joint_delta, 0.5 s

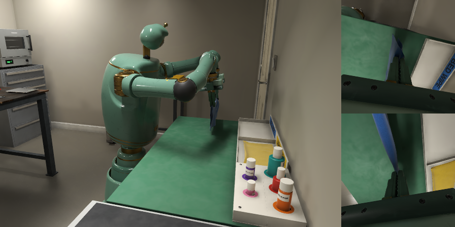R joints 102 24 -71 108 138 -136 43, 477 -73 1013, 14 0 -99, 99 0 14, 2. L joints 115 34 -86 113 -124 117 -50, 473 119 1013, 16 1 -99, 99 1 16, 2. Torso joints 242. Base. Camera 598 -1286 1316, -26 93 -28, 96 27 1

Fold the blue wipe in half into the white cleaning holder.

R426429600317241491293498 L494445471314415393418498 B500500500
